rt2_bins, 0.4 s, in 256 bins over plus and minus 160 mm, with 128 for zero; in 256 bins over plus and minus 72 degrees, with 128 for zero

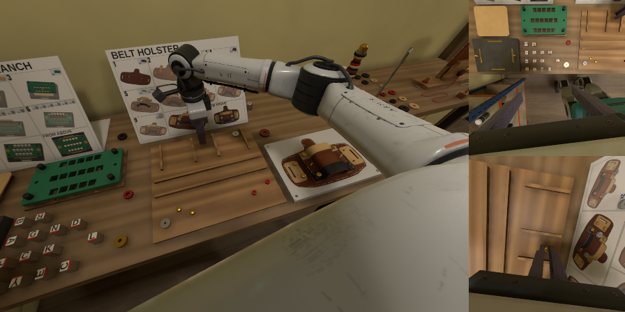R 573 -112 28, 0 0 -100, 99 -13 0, 13. L 300 309 314, 0 0 -100, 0 -100 0, 128. Base. Head -25 52. Camera 138 -32 472, 56 -26 -79, -43 -90 0

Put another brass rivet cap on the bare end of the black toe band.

0 106 102 167 128 128 128 254 128 128 128 128 128 128 0 128 128 128 128 128
